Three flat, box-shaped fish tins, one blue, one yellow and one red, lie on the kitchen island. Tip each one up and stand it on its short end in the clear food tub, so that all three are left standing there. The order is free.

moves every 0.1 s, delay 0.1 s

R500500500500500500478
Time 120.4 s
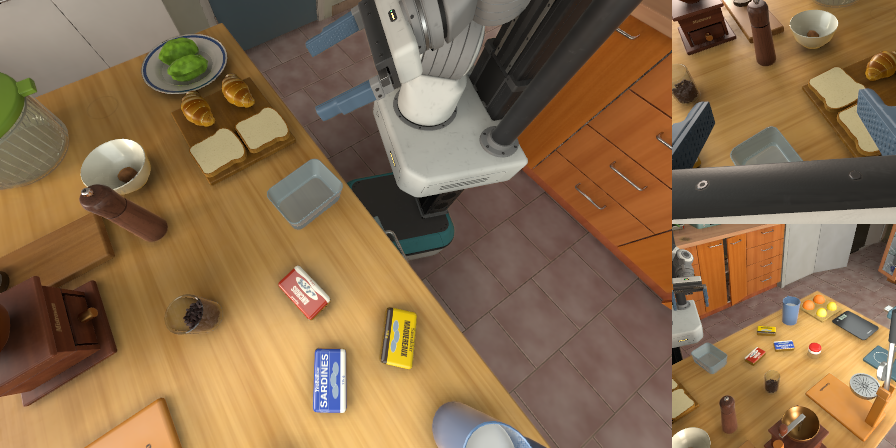C568 R491566329410542487486499599110e563499416

R502500495501498499500
R506501487502494497500
R512502474503489494500
R518503461504485491500
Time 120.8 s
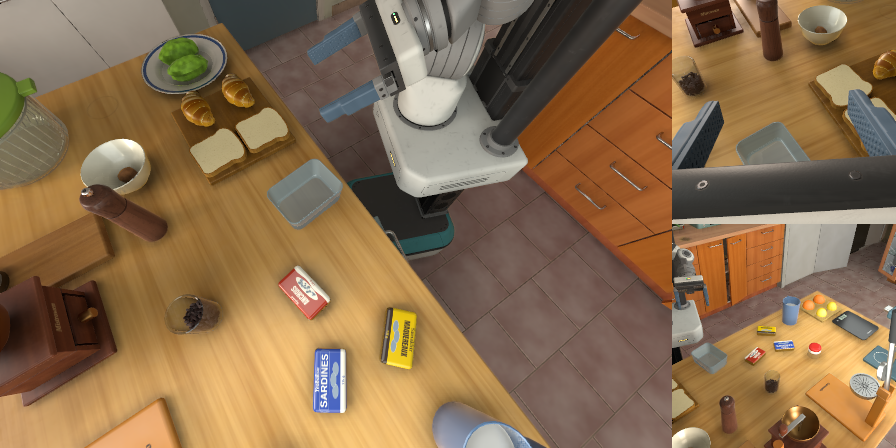C568 R492566326411544485482498598096e563499416

R523502450505480490500
R527503444506477491500
R529503443505475492500
R531504442503473493500
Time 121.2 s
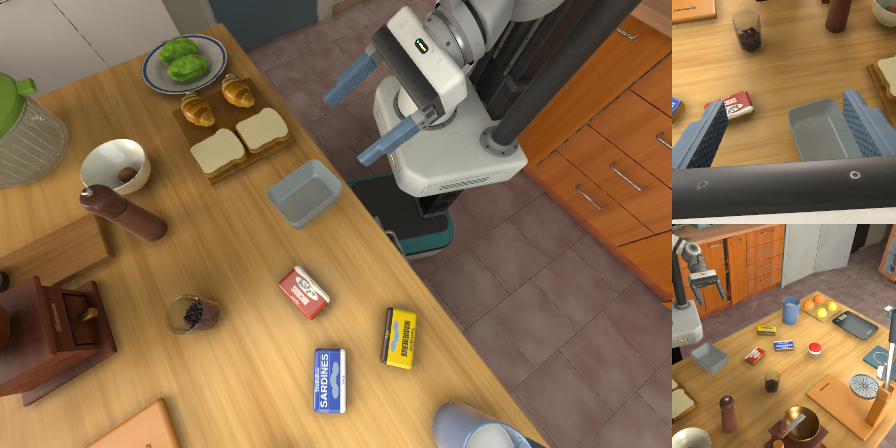C568 R502567305426557464453495588088e560497410

R531504442502472494500
R532504443501472495500
R532505443500472496500
R532505444500473497500
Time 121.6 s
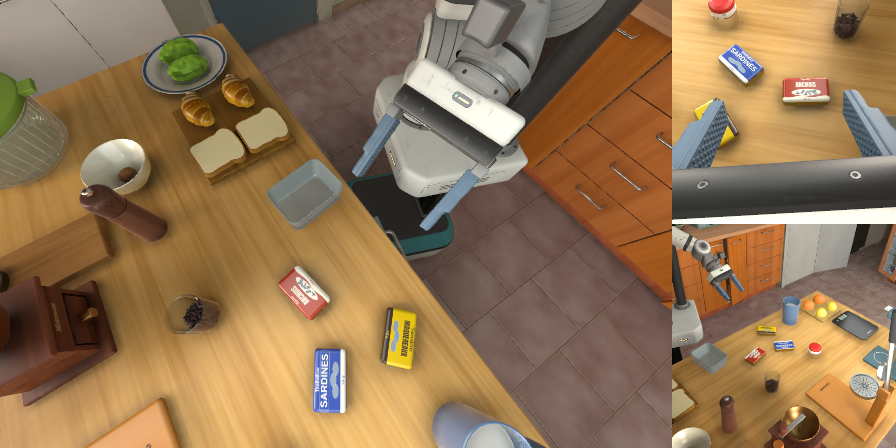C568 R514569284446563445426496568088e558495400

R529504449499477498500
R525503455498481498500
R519502465497485499500
R513500476497489500500
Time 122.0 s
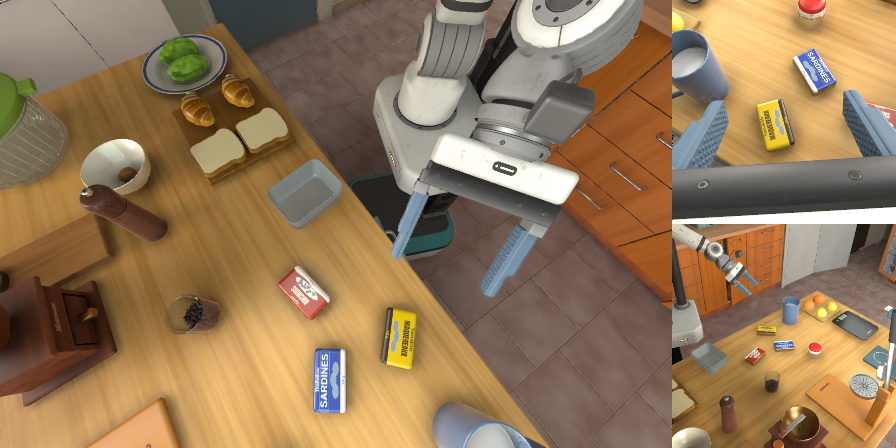C568 R527570261471564429407499538088e556494387

R507500487498494500500
R503500494
hold
hold
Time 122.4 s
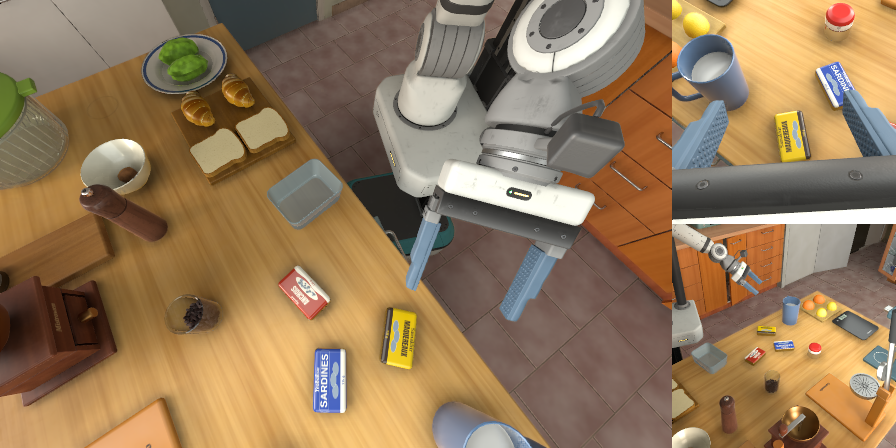C568 R530570256476563426405500531088e555494382

hold
R500502501
R500506501e500506500
R500513500e500514501
R500519500e500521500
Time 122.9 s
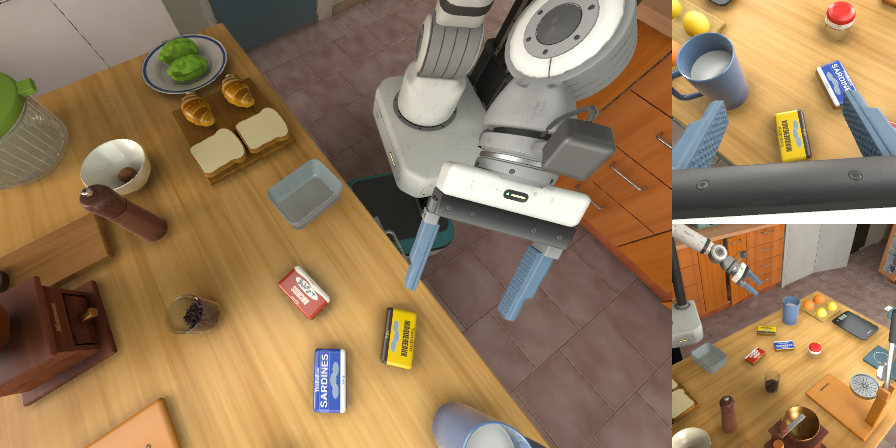C568 R530572256476562426405500531088e555494382

R500524500e500522499
R500527500e500522497
R500526500e500522498
R500523500e500522500
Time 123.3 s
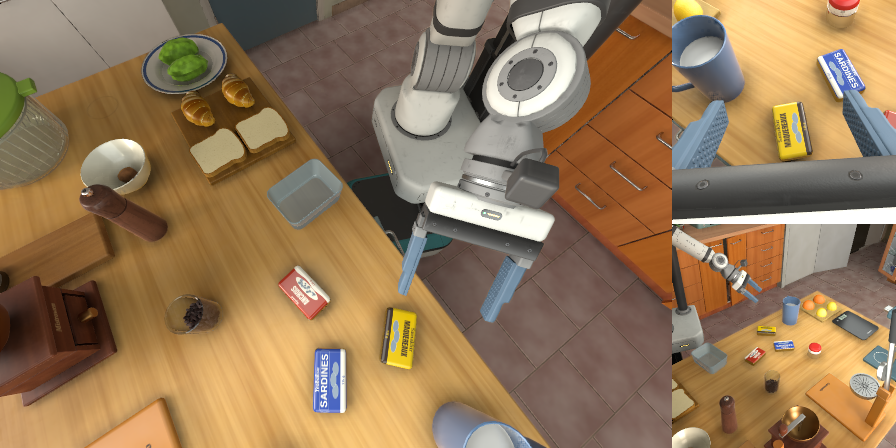C568 R530583256476562426405500531088e555503382

R500521500e500522500
R500521500e500522500
R500522500e500522500
R500522500e500522500
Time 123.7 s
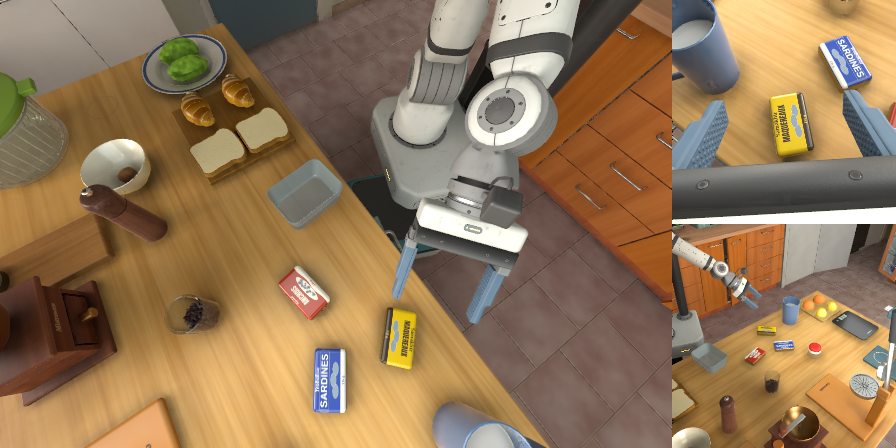C568 R530592256476562426405500531088e555512381

R500521500e500522500
R500522500e500522500
R500522500e500522500
R500522500e500522500
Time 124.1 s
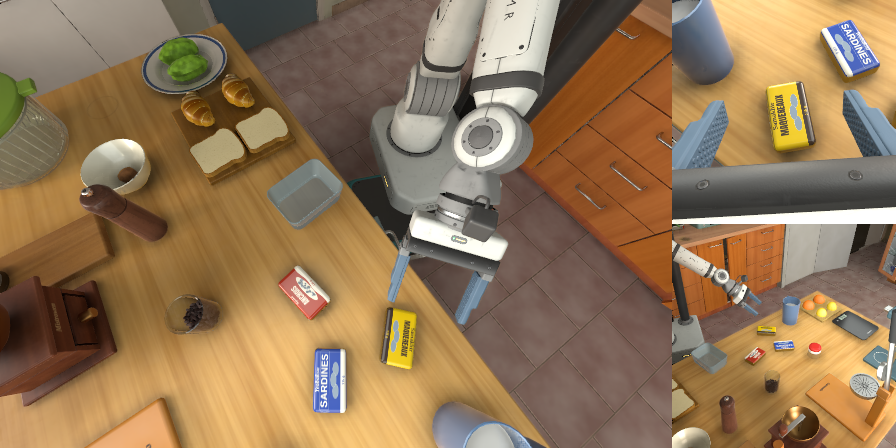C568 R530601256476562426405500531088e555521381

R500521500e500522500
R500519500e500522501
R500514500e501521503
R500508500e500513503
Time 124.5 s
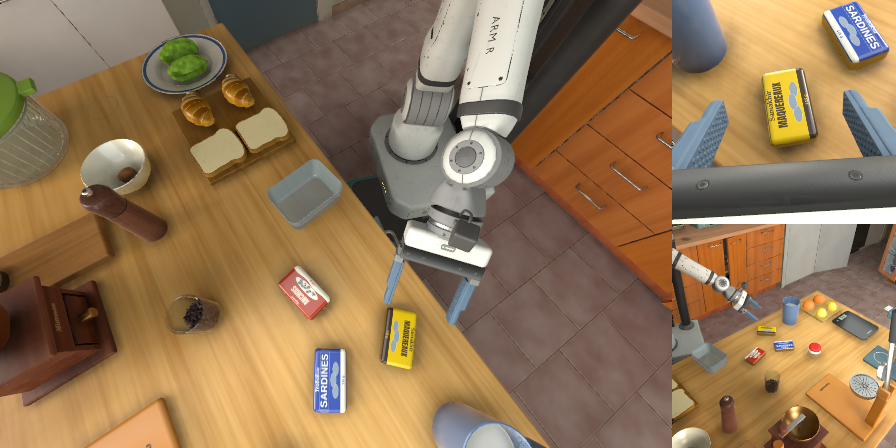C568 R529609256476562426405500531088e555530381

hold
hold
hold
hold
R498508501
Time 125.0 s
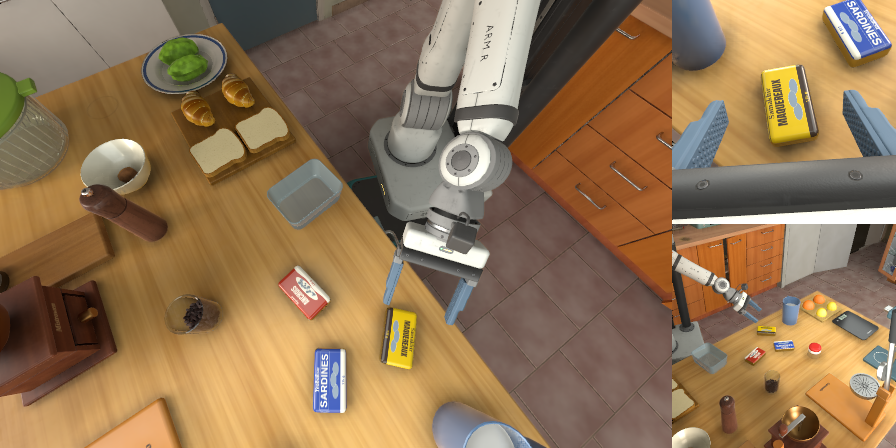C568 R530610256476562426405500531088e555534382

R497515501500499500500
R496520497
R496520494
R496521493
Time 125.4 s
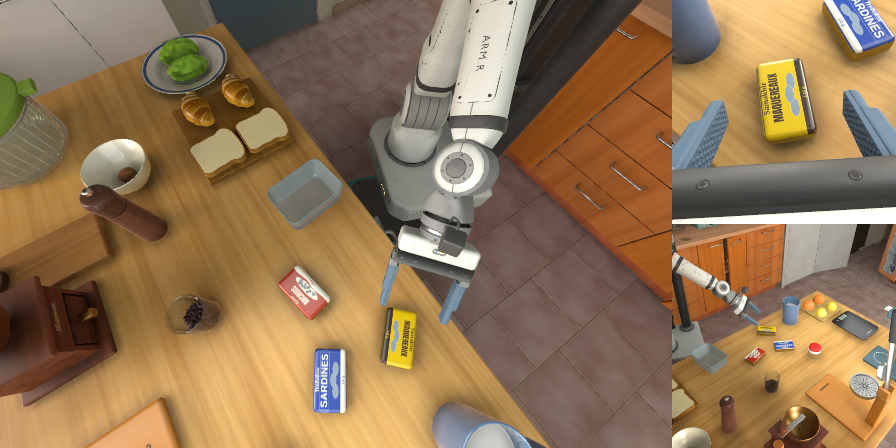C568 R528615256477562425405500530088e555534379

R496521493501499500500
R497520493
R497520492
R498520492
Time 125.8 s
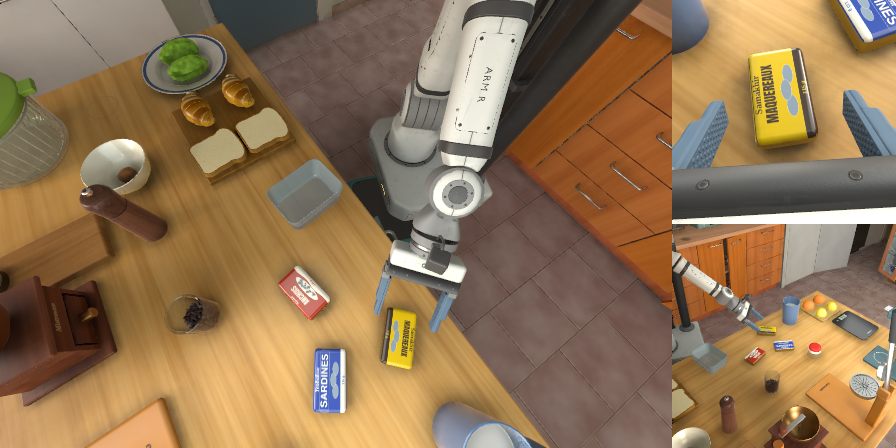C568 R527623253477563426404500529088e553535371

R498518493
R499515495499500500500
R500508498
hold
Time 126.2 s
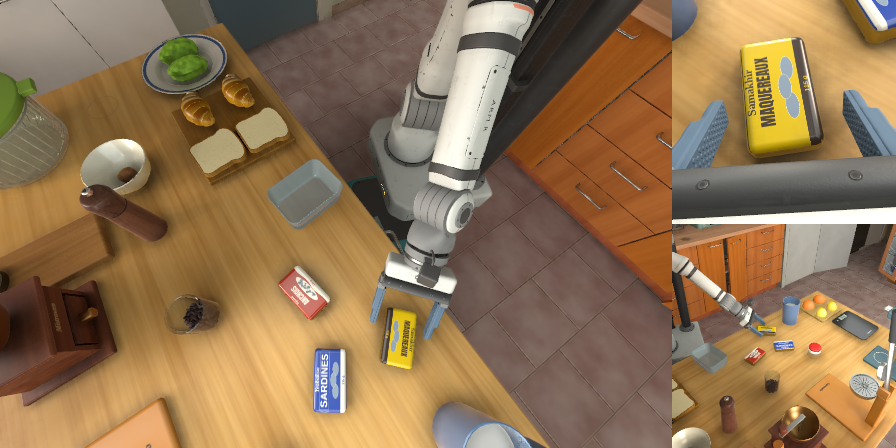C568 R526631250477563426404500529088e552536364

R500500500
hold
hold
R500500500500500500460
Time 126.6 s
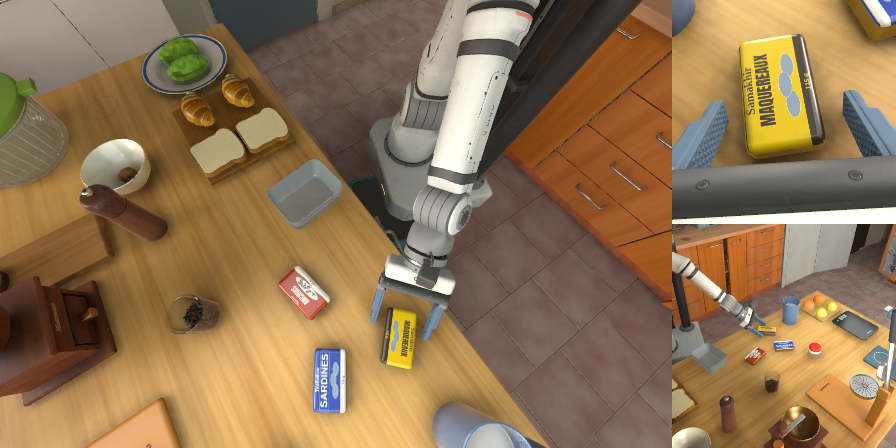C568 R526632249477563426404500529088e552536363

R500500500500500500460
R500500500500500500460
R500500500500500500460
R500500500500500500460
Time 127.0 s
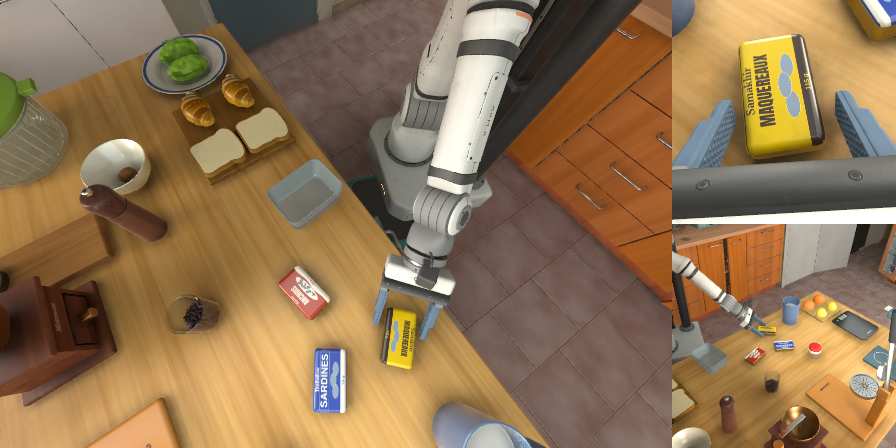C568 R526632249477563426404500529076e552536363

R500500500500500500460
R500500501500500500490
R500499501500500500490
R500499500500500500490
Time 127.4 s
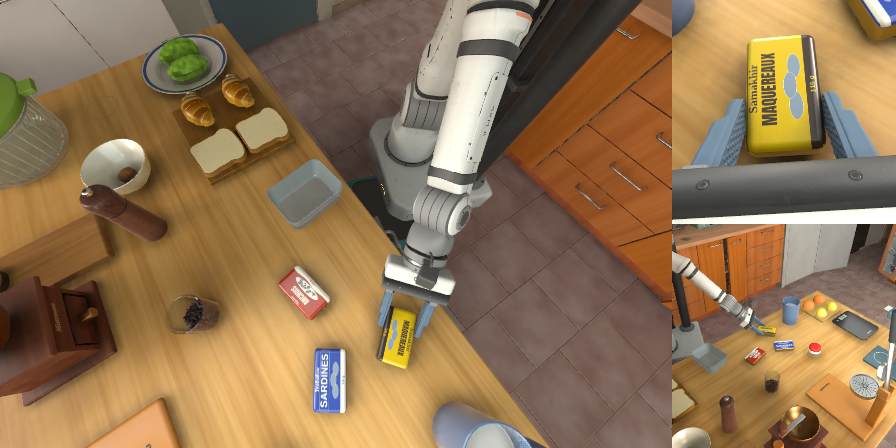C568 R526632250477563426404500529057e552536363

R500492500500500500490
R500484501499501499500
R496477507495509493500
R491475514491519486500
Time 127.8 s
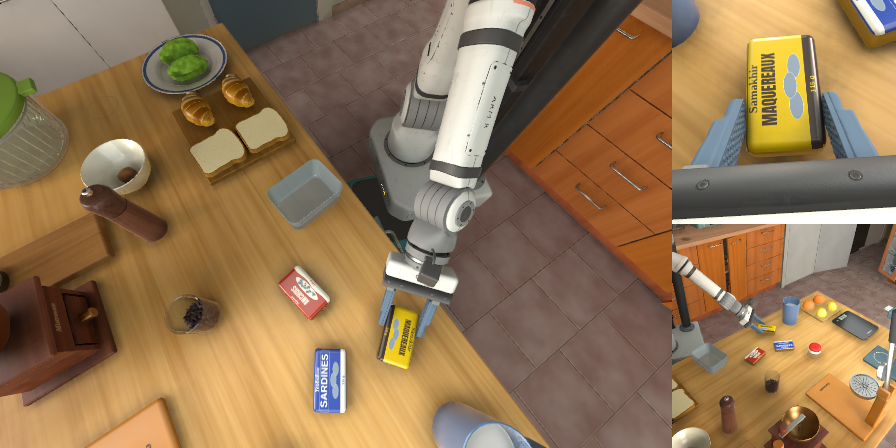C568 R526628250477562425405502531057e552536366

R486478521489527480500
R484482525488531477500
R483485527487532475500
R483486528486532475500
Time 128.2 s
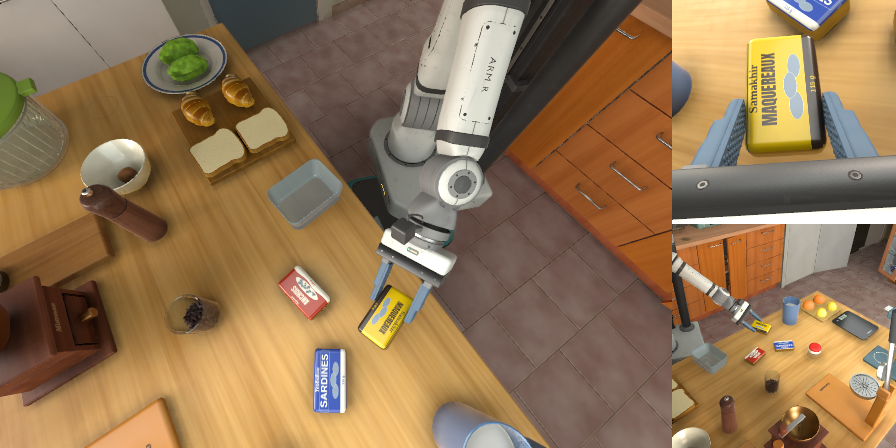C568 R520620259466559427429534561057e554534376

R482486529486532475500
R481486529486532474500
R480484531485531474500
R481483532484531475500
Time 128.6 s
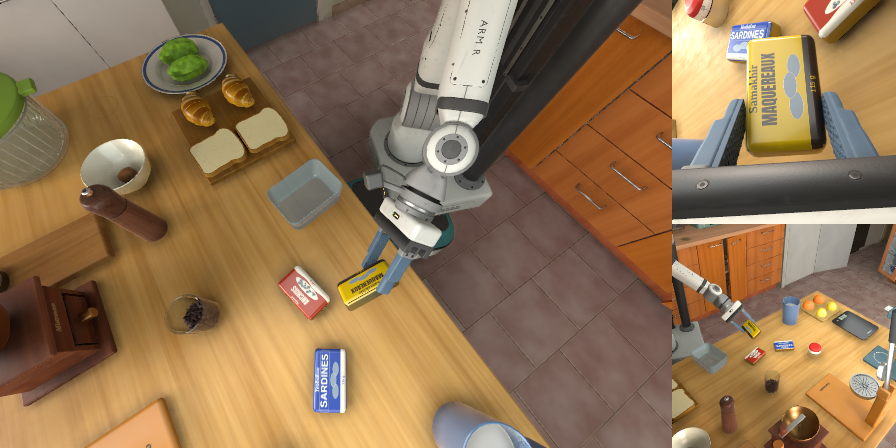C568 R513614271456559432479567572057e556534388

R480482532483530475500
R480482532483530475500
R479482533482530475500
R480483534482530476500
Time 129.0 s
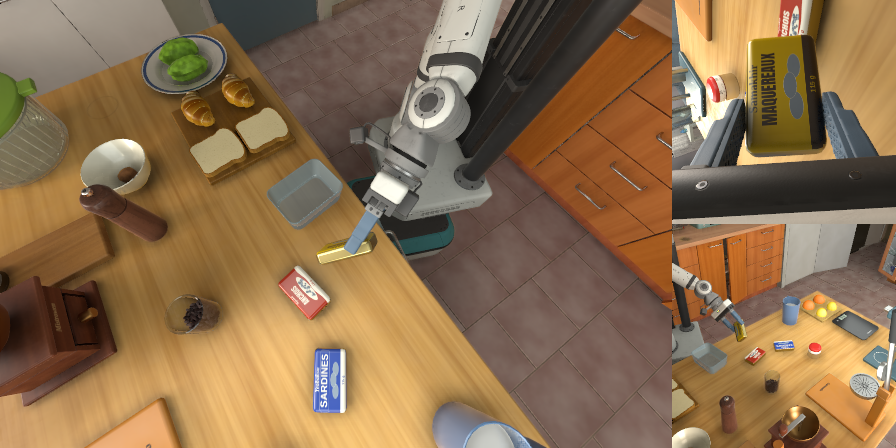C568 R504607284450561438534579550057e561535400

R480486534482530476500
R481488533482530475500
R481490532482530475500
R482493531483530475500
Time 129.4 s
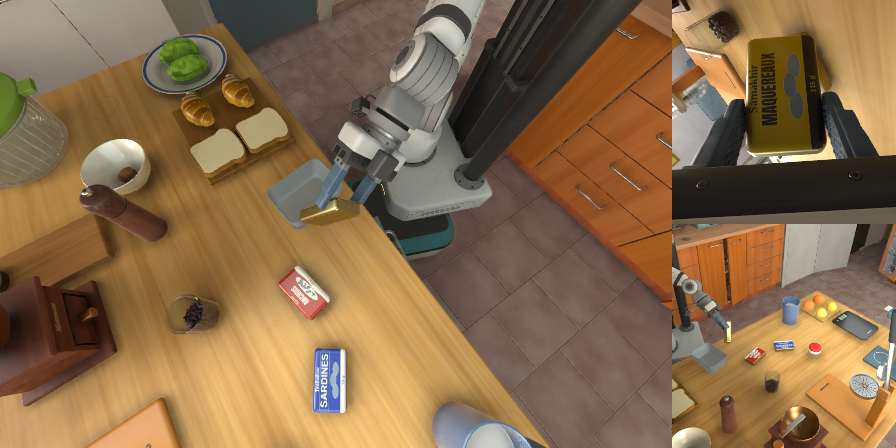C568 R496601298447564444574567506057e568537409

R483496530483531475500
R483498529484531475500
R484500527484531475500
R485502525484530475500
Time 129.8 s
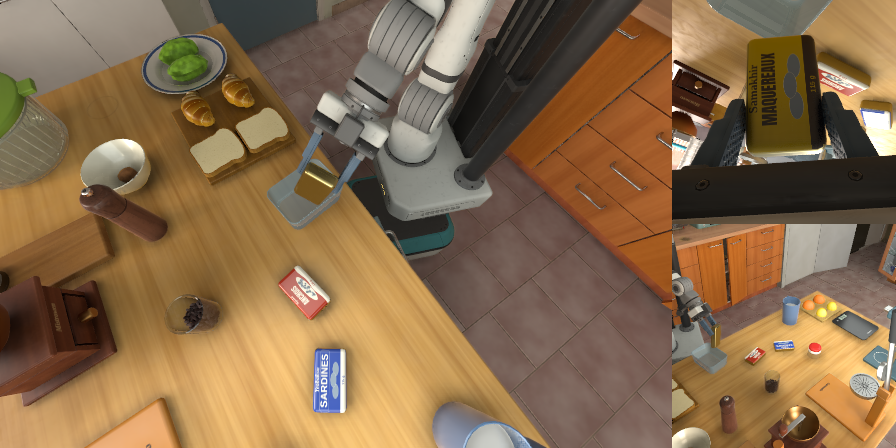C568 R489599310449570451585532458057e575539410

R486504521485527477500
R487505516488523480500
R488506507493515487500
R489507499497507493500
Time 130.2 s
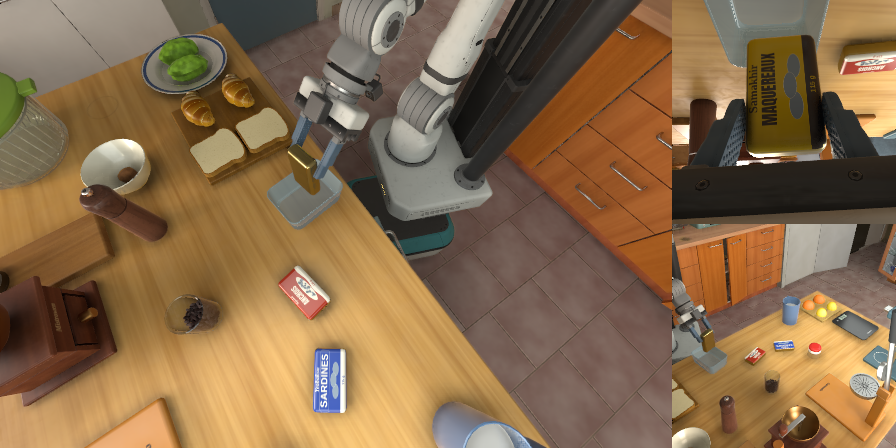C568 R483601318455576454568496427057e578538406

R493505497
hold
hold
hold
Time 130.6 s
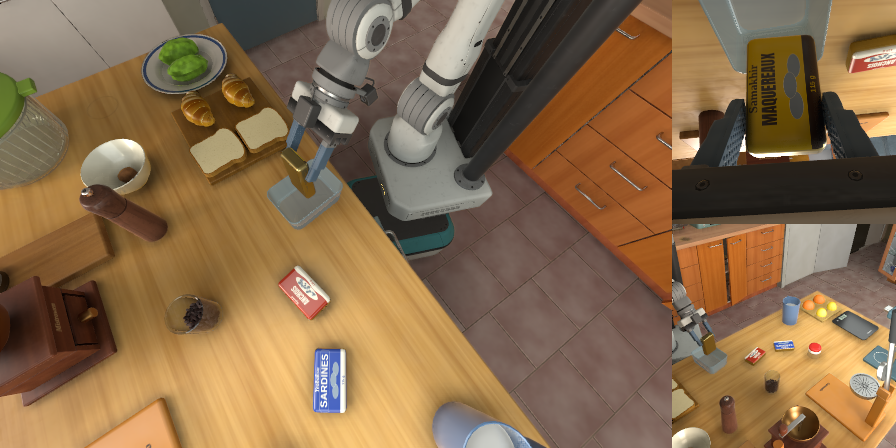C568 R481603317456577454565493425057e576537402

hold
R498505497
R495512495502500502500
R490522491504500504500
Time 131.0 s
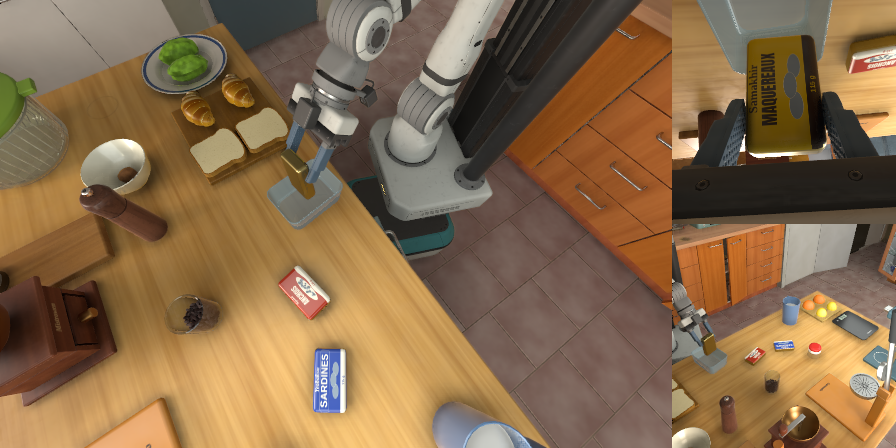C568 R481604317456577454565493425057e575537402

R488526489505500505500
R489526490
R493522494
R497517498
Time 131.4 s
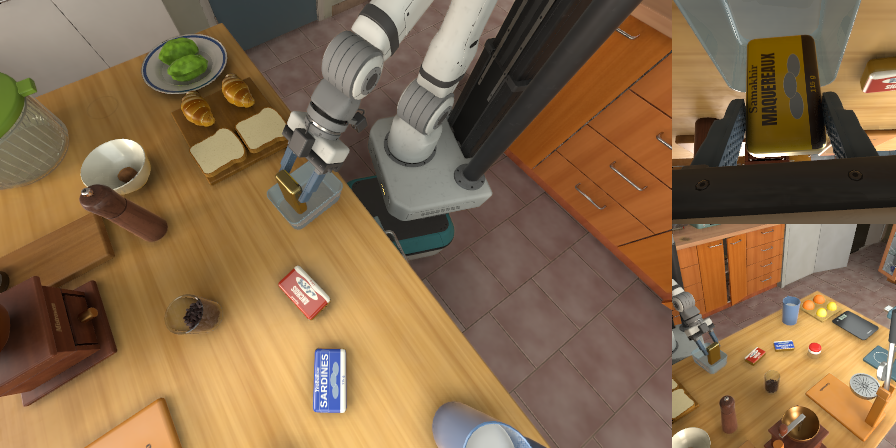C568 R476614313452577459566500424057e568535397

R499512499
R500506500
R500502500
hold
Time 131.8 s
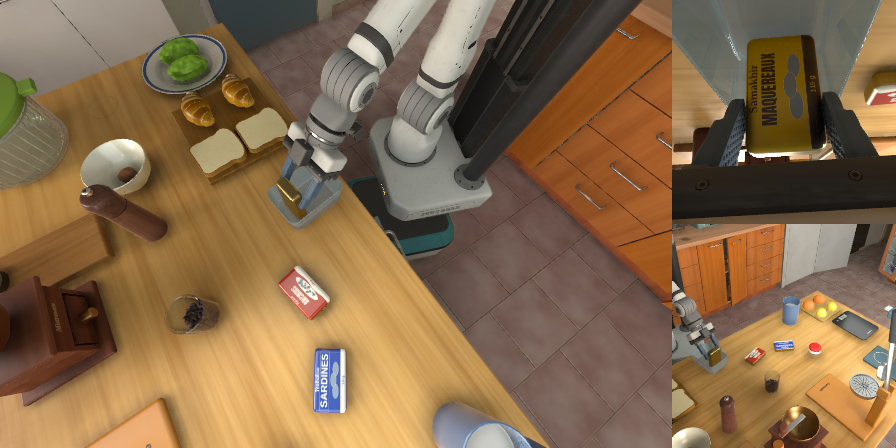C568 R476619312452577458565500424057e565535394

hold
R500500500
R500502500
R500503500
R500504501
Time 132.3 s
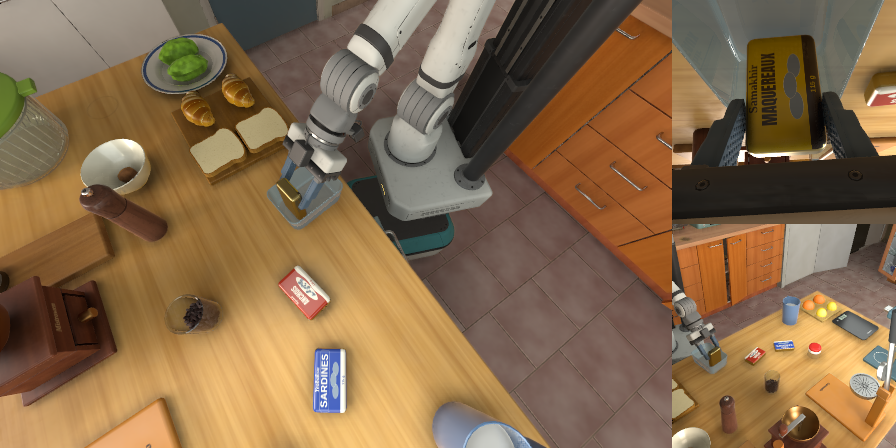C568 R475619312452577458566500424057e565534394

R500503501
R500500500
hold
hold
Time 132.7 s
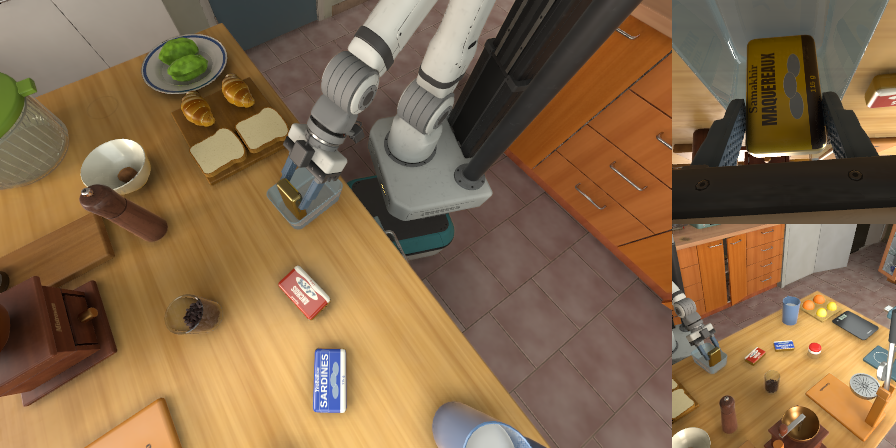C568 R475620312452577458566500425057e565534394

hold
hold
hold
R500500500500500500518
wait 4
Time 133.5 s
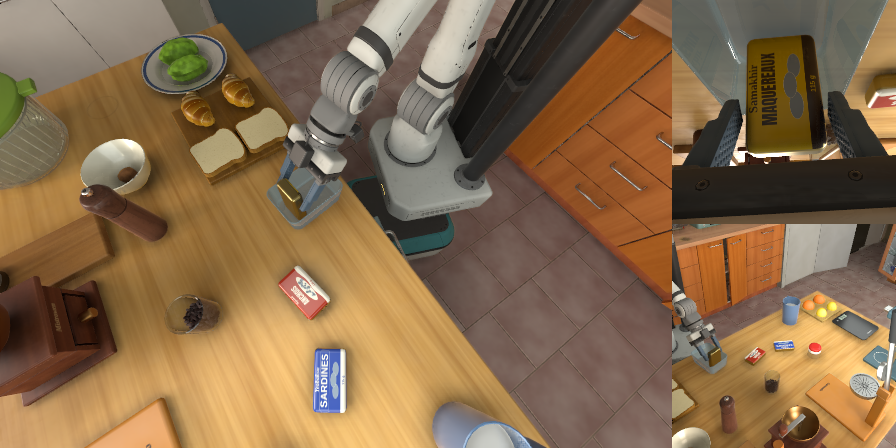C568 R475620312452577458566500424070e565534394

hold
R501499501
R505495504
R509489508
R514483512
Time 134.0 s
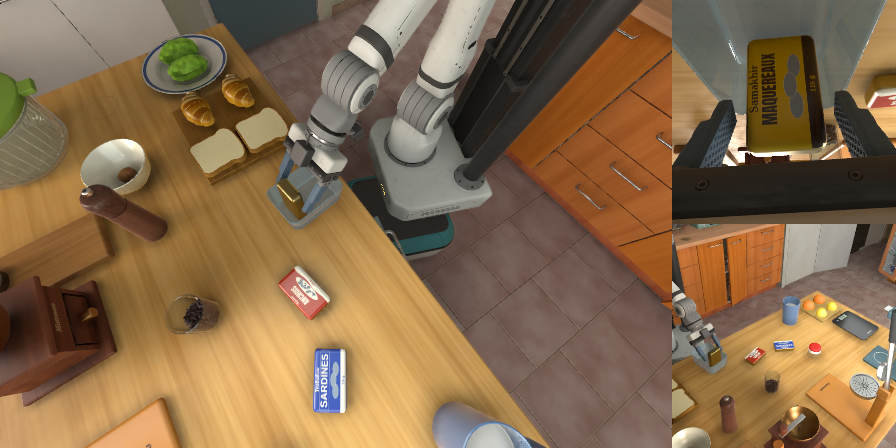C568 R476620312452577459566500424075e566535395

R517479514500501500513
R514473506495508493500
R506467493488516483500
R498468480485522474500
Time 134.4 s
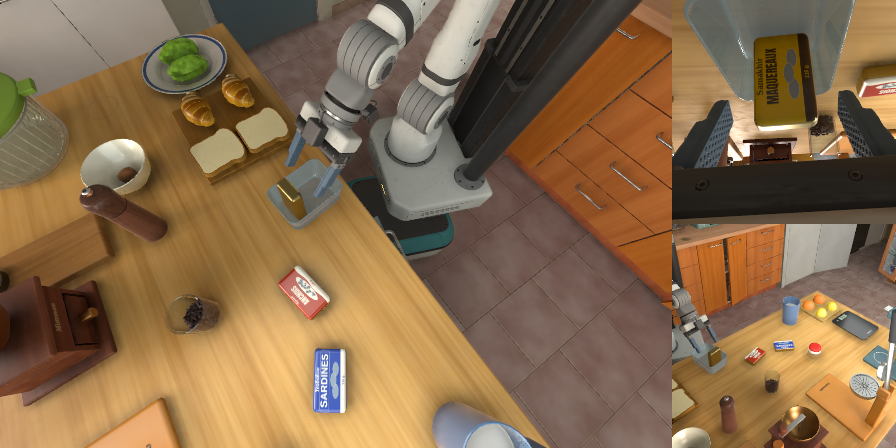C568 R482612317452577459564499423080e574537402

R495473474485524469500
R493481471487524467500
R492487469488522465500
R491494468491521464500
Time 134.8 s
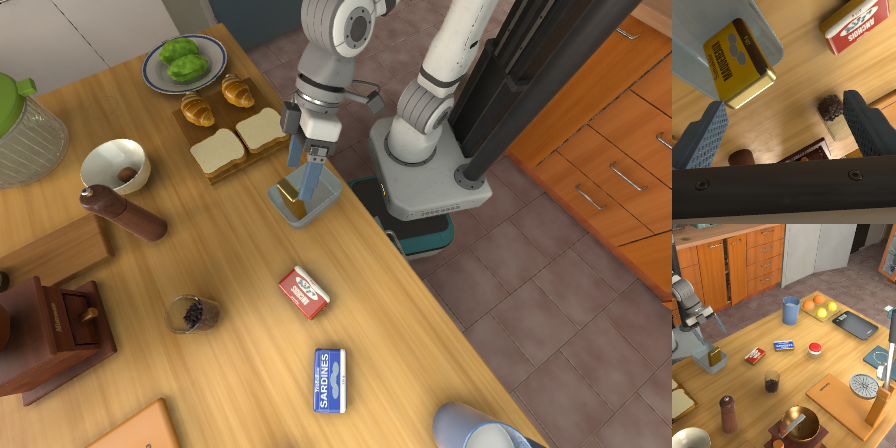C568 R481600309469584455531464412088e566535394

R490500468493520462500
R490507468496518461500
R491512468498517461500
R491517469501516461500
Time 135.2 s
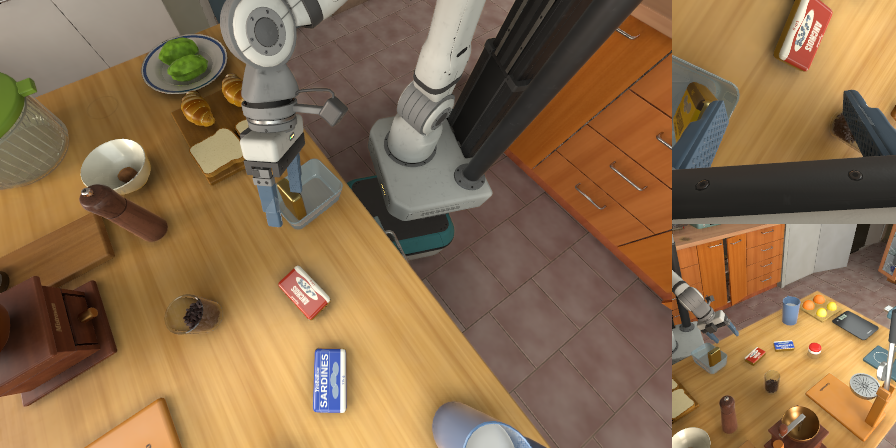C568 R478598296501587450480451415088e547534379

R491519469502515461500
R490517471502512463500
R492512475502510468500
R494506481502507475500
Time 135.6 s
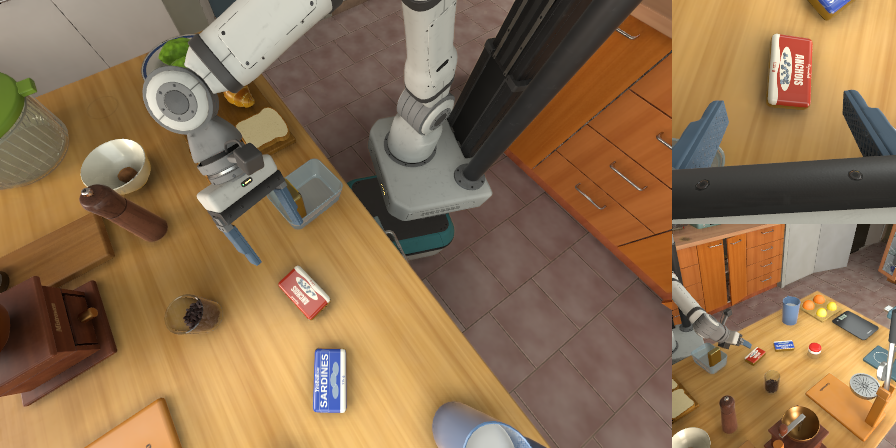C568 R473606282540575447437480425088e524541364

R497501486501504483500
R498500492500502491500
hold
R500499500500500499500
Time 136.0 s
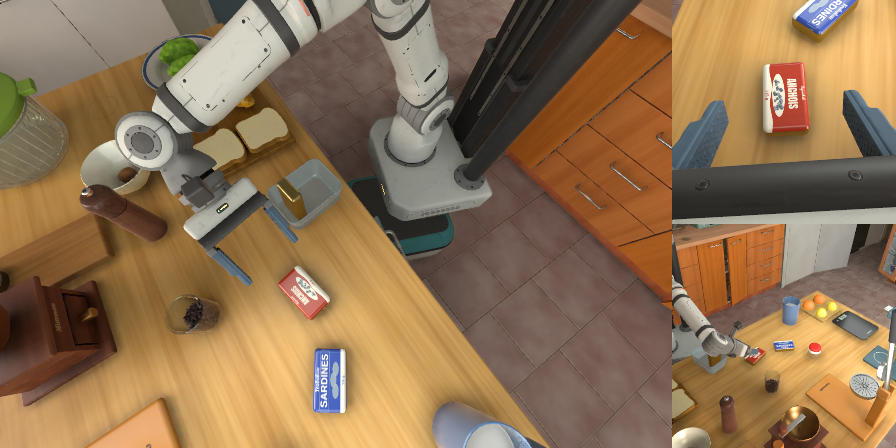C568 R472607276555563446430500429088e514547357

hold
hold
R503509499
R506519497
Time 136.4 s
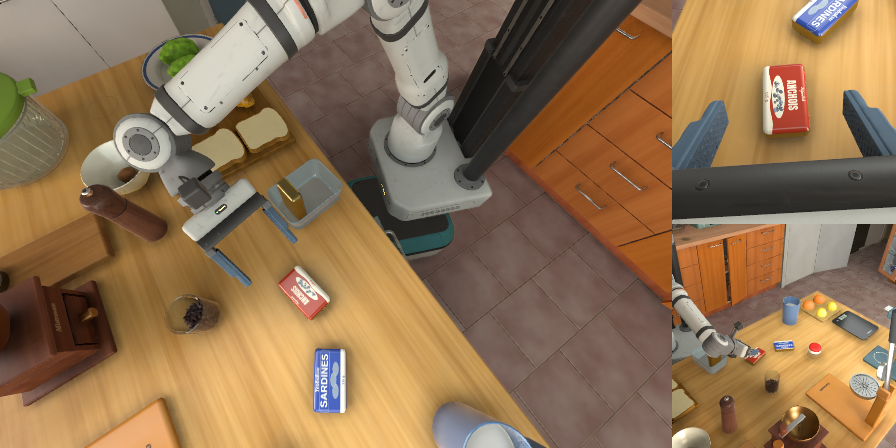C568 R471607275556563446430501429088e513548357

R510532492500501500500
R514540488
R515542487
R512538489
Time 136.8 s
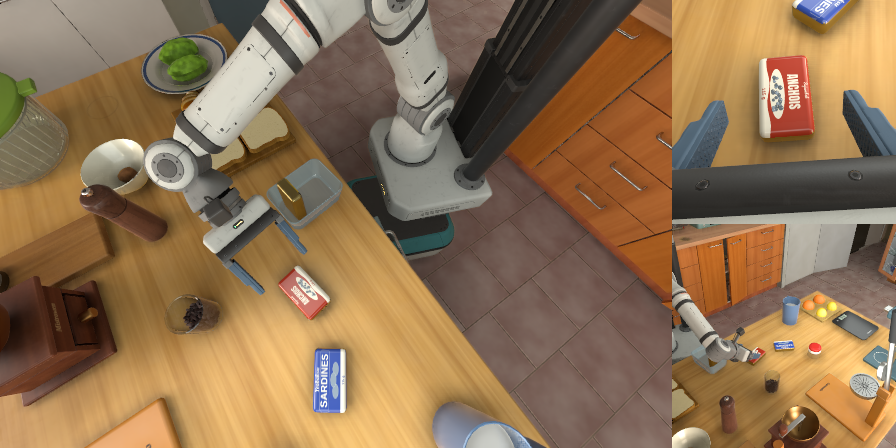C568 R475619272555563445429501430088e513549355

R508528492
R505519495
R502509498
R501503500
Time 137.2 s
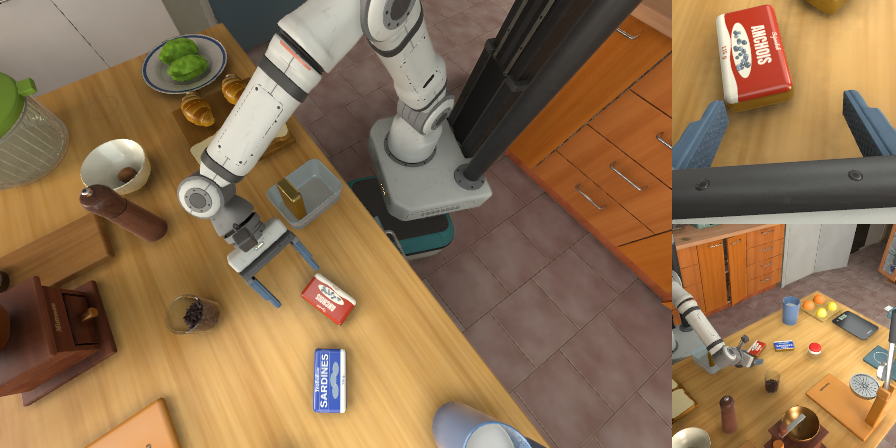C568 R479631269555563445429501430088e511551351

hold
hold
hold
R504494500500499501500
